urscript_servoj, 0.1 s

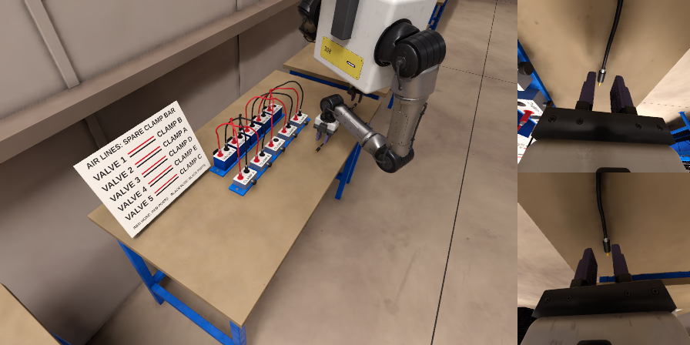R joints -47 49 -91 103 -47 -66 -96, -337 -254 59, -10 -2 -99, 52 -85 -3, 26. L joints -10 9 -84 113 -15 -104 108, 33 -58 59, 8 2 -100, -47 88 -2, 26. Torso joints 549. Base. Camera 772 719 885, -33 -62 -71, -89 46 1
servoj([-0.8214, 0.8540, -1.5887, 1.8023, -0.8226, -1.1526, -1.6690]) # right
rq_move(183) # right
servoj([-0.1809, 0.1491, -1.4600, 1.9709, -0.2557, -1.8082, 1.8876]) # left
rq_move(183) # left
set_torso([0.549])
set_base([0.000, 0.000, 0.0000])

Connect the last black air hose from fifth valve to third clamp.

servoj([-0.8274, 0.8424, -1.5788, 1.7874, -0.8206, -1.1682, -1.6525]) # right
servoj([-0.1781, 0.1458, -1.4684, 1.9593, -0.2667, -1.8198, 1.8809]) # left
